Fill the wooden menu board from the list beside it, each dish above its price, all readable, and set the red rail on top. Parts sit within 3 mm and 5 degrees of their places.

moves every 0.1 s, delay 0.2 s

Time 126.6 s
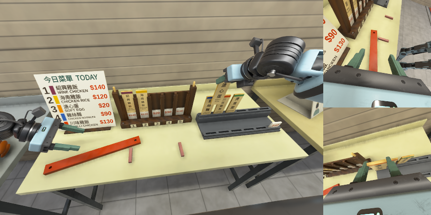C544 R563571360491572569599500512051e633543276 L423611315577561517521500402068e361560233 E493544

R448489495e464487531
R448488495
R448488495
R448489495
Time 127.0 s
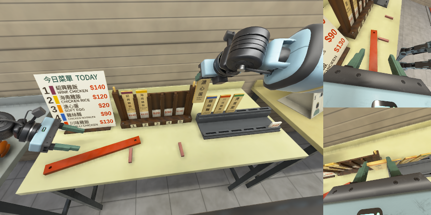C544 R540566358491572569599500512051e619539290 L423611315577561517521500402068e360560233 E493544

R448489495
R447489495e452486519
R448489496
R451489501
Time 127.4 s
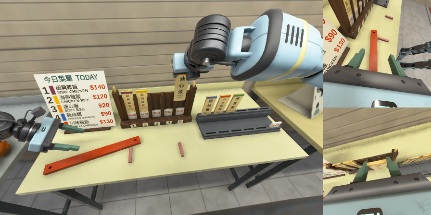C544 R518561355491572569599500512051e601534301 L423611315577561517521500402068e360560233 E493544

R456491509
R468495521
R480499530
R491506528
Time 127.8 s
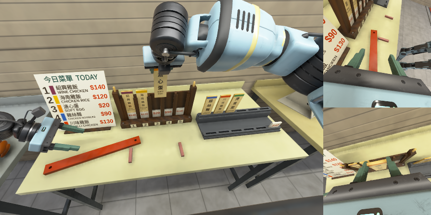C544 R498557357491572569599500512051e581530306 L423611315577561517521500402068e361560233 E493544

R497510520
R501511511
R500508504
R501504501
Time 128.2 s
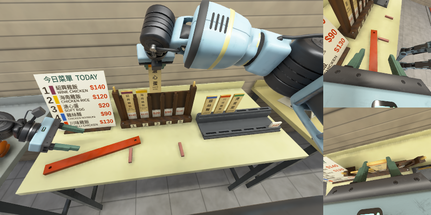C544 R494560367491572569599500512051e573532308 L423611315577561517521500402068e360560233 E493544

hold
hold
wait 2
R500503502
R499506503
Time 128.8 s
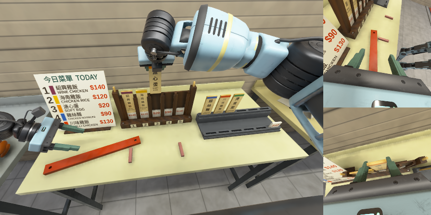C544 R494561368491572569599500513051e573533308 L423611315577561517521500402068e360560233 E493544

R499508502
R500507501
R500507501
R500509501
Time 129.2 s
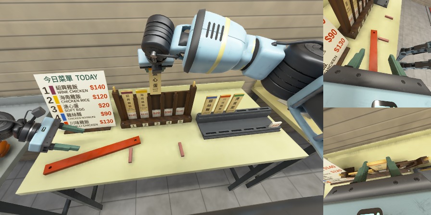C544 R494564368491572569599500513051e573534308 L423611315577561517521500402068e361560233 E493544

R500514500e499504501
R500519500500501499500e499506501
R500527500e498511502
R500535500e500516502
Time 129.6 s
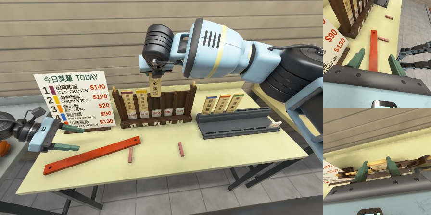C544 R494569369491572569599500512051e573536309 L423611315577561517521500402068e360560233 E493544

R500536500
R500534500
R500528499
R500519499
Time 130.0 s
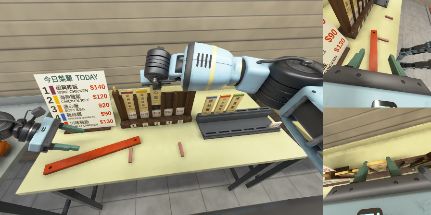C544 R493583369492572569599500512051e573542309 L423611315577561517521500402068e360560233 E493544

R500512500
R500509500500500500510
R500505500500500500506
hold
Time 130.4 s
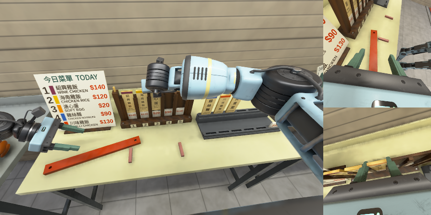C544 R493591369492572569599500512052e573547309 L423611315577561517521500402068e360560233 E493544

hold
hold
hold
hold
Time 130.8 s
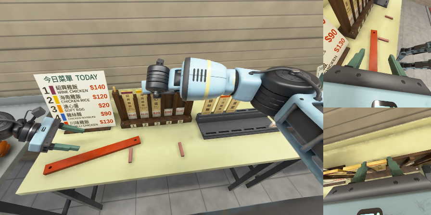C544 R493592369492572569599500512057e573548309 L423611315577561517521500402068e360560233 E493544

R501496495
R502491488
R504483476
R509479468
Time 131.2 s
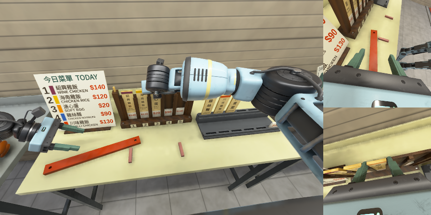C544 R494590367492572569599500512057e573547309 L423611315577561517521500402068e361560233 E493544

R526484474e528489495
R544493487e542493491
R554502498e551499486
R556506505499500500503e550503483
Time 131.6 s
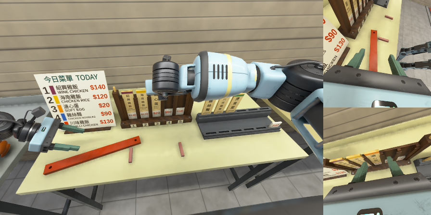C544 R502583357492571570599500512057e581543308 L424611315577561517521500402068e361560233 E494544

R555507508e548504480
R556508507e547506477
R556506507e545505474
R556508507e542505472
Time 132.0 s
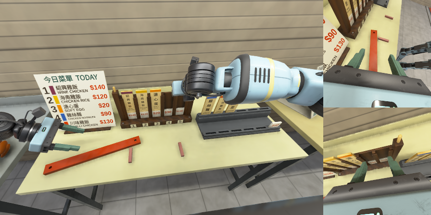C544 R525586359492572569599500512060e602544301 L423611315577561517521500402068e361560233 E493544

R555507508e539504470
R552507508e533504471
R544506506e526503475
R532504505e519502481
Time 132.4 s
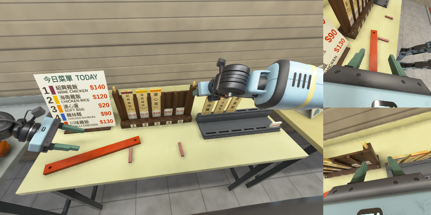C544 R549589362492572569599500512060e620546289 L423611315577561517521500402068e360560233 E493544

R520503503e510501489
R511500502
R505500501
hold
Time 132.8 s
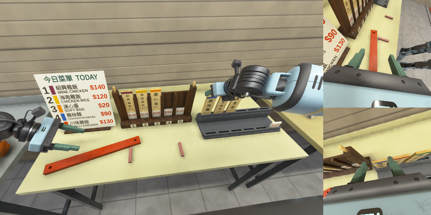C544 R561590364492572569599500512060e629547281 L423611315577561517521500402068e360560233 E493544

hold
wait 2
R499506502
R499513504
R499519506
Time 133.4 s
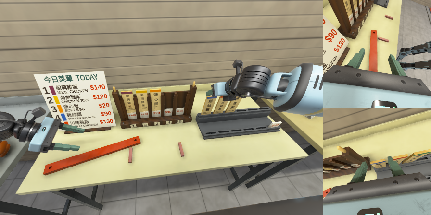C544 R562591365492572569599500512060e629547280 L423611315577561517521500402068e360560233 E493544

R500521507
R500517505
R500510503
R500504501
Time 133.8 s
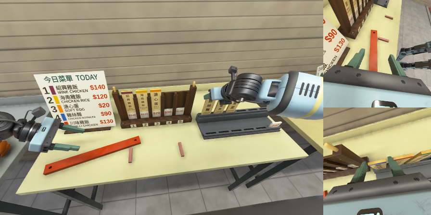C544 R562599367492572569599500512060e628550282 L423611315577561517521500402068e361560233 E493544

R500502500
hold
R499500500500500500480
hold
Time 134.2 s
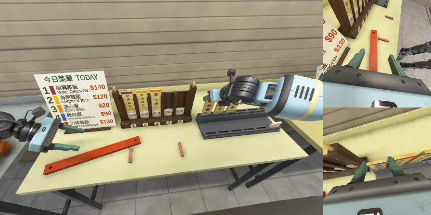C544 R562600368492572569599500512060e627551282 L423611315577561517521500402068e361560233 E493544

R500500500
hold
hold
hold
R500493500
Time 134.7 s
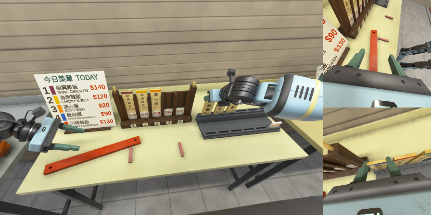C544 R562600368492572569599500512051e627551283 L423611315577561517521500402068e361560233 E493544

R500485499
R499472495
R496463490e503484497
R488459482e500480499
